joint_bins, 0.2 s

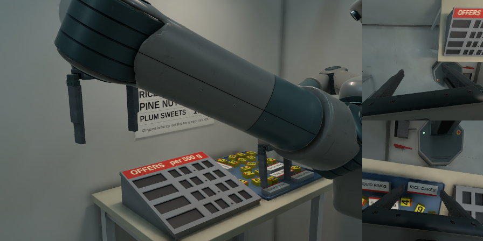R joints 98 51 -108 132 -89 78 -91, 429 -231 48, -9 2 -100, 17 99 0, 120. L joints 145 61 -125 105 118 -98 38, 500 417 336, 0 0 -100, 0 -100 0, 128. Torso joints 625. Base. Camera -121 850 510, 67 -72 -20, -73 -68 -2

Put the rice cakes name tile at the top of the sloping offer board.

124 128 126 127 123 126 128 239 128 128 128 128 128 128 128 255 128 128 128 128
